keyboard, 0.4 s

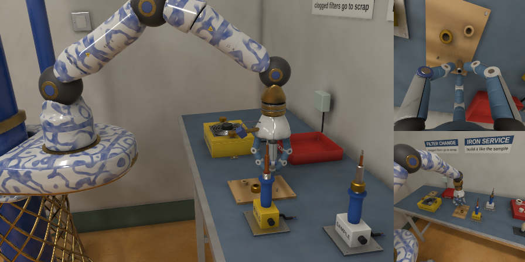R 174 425 828, -1 100 0, 15 0 99, 20, tips 0 -18 146, 16 9 146, -16 9 147. Base. Camera 474, -2 35 94, 100 5 0

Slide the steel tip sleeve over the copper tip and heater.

> f5 x14 thumb 0 5 0 index -4 -2 0 middle 4 -2 1
